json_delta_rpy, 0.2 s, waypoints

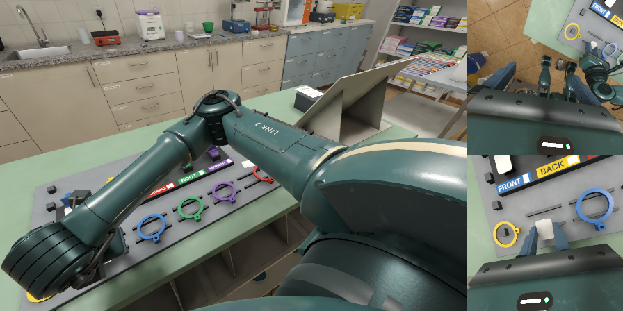R 411 6 47, 51 -7 -86, -23 -97 -5, 30. L 362 206 285, 0 0 -100, 0 -100 0, 110. Base. Head -43 40. Camera 91 -58 464, 56 -52 -64, -68 -73 0

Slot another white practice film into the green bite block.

{"right": {"position": {"x": 11.5, "y": -35.1, "z": 17.3}, "rotation": {"roll": 0.3, "pitch": 2.5, "yaw": 0.5}, "grip": 0.01}, "left": {"position": {"x": 0.0, "y": -0.4, "z": 0.1}}, "base": {"forward": 0.0, "left": -0.1, "turn_left": 0.0}, "head": {"pan": 0.1, "tilt": 0.0}}
